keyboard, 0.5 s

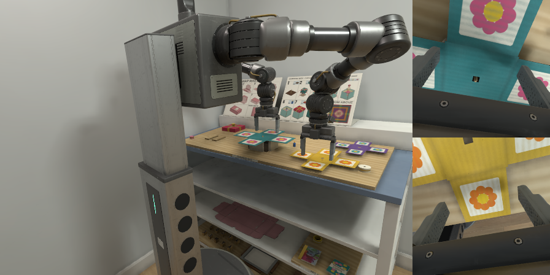R 423 350 871, 0 100 0, 72 0 -70, 98. L 303 313 1192, 0 100 0, 72 0 -69, 110. Base. Camera 416, -2 27 96, 100 8 0

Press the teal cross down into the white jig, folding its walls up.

R> d1 f34 L> a27 f13 s29 x51
